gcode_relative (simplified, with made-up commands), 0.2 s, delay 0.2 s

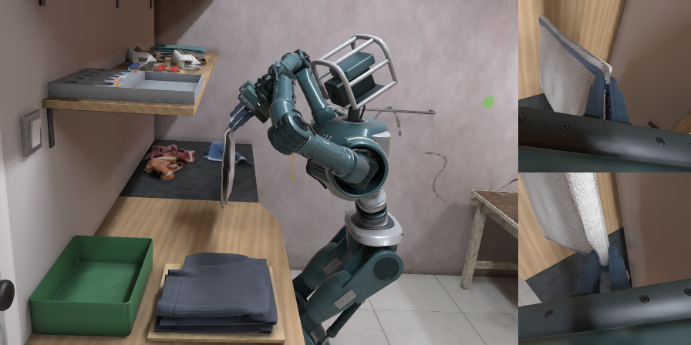R 416 -90 1173, 67 1 -75, 75 1 67, 12. L 418 92 1180, 66 -8 -74, 75 0 67, 5. Base. Camera 406 1582 1516, -5 -95 -31, -100 3 6

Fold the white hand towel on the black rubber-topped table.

T1 G91 G1 X0.0 Y0.0 Z0.0 A0.0 B0.0 C0.0 S6.5
T2 G91 G1 X0.0 Y0.0 Z0.0 A0.0 B0.0 C0.0 S0.0
M100 (base) 3.5 35.1 0.0
